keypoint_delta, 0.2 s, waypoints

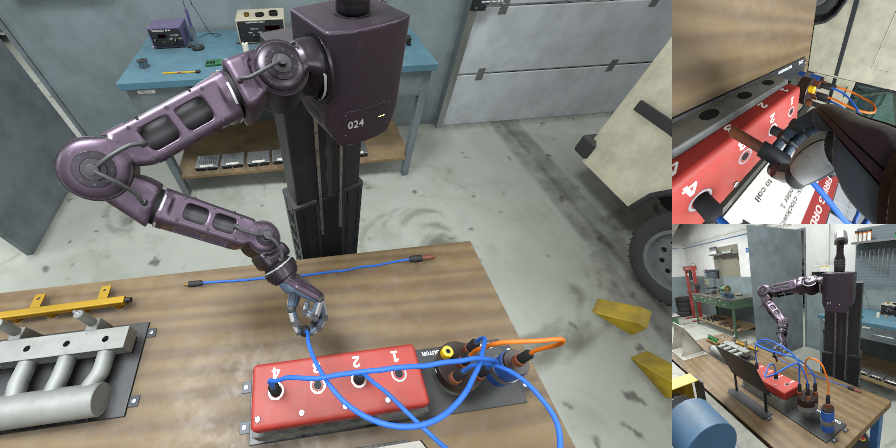R -64 601 223, -4 61 -79, 96 24 14, 13, tips 12 26 104, 20 52 105, 5 51 104, -8 36 47, -18 35 43. Base. Camera 803, 0 77 64, 100 1 0

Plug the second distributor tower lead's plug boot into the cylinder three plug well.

R499512475537485489513474486t501514496i499493498m500495498r500500500l500500500
